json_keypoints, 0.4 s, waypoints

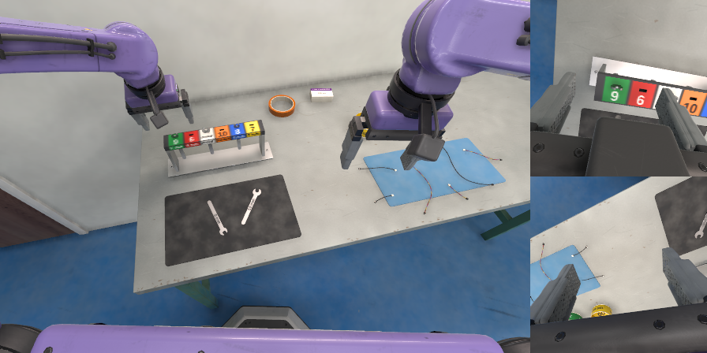R 383 -182 261, 0 0 -100, 0 100 0, 94. L 563 244 171, 25 6 -97, 24 -97 0, 94. Camera 121 1 600, 55 1 -83, 2 -100 0
{"right": {"points": [383.3, -182.2, 380.9, 383.5, -239.0, 260.8, 383.3, -125.0, 261.0]}, "left": {"points": [532.5, 236.0, 286.7, 576.5, 188.4, 170.7, 548.7, 299.0, 170.9]}}

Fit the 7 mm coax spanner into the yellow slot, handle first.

{"right": {"points": [383.3, -182.2, 380.9, 383.4, -239.0, 260.8, 383.3, -125.0, 261.0]}, "left": {"points": [533.5, 236.0, 246.2, 569.7, 219.0, 130.3, 557.3, 268.5, 130.4]}}
